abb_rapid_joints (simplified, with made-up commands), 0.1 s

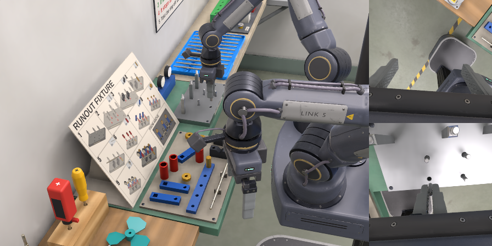R joints 24 33 20 108 -44 48 27, 437 -272 874, -1 0 -100, -3 -100 0, 6. L joints -23 -31 -33 110 -36 93 16, 210 414 1111, 0 0 -100, 42 -91 0, 110. Torso joints 517. Base. Camera 102 1078 1775, 25 -76 -59, -96 -28 -4
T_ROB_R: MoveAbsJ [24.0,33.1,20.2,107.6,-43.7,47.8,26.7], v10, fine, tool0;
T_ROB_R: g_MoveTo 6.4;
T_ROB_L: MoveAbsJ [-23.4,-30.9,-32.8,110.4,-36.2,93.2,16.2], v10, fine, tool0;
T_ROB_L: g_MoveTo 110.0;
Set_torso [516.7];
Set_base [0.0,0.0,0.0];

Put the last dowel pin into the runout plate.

T_ROB_R: MoveAbsJ [23.8,34.1,19.3,107.8,-44.8,46.4,27.5], v100, fine, tool0;
T_ROB_R: g_MoveTo 0.4;
Set_base [0.1,-0.1,0.0];
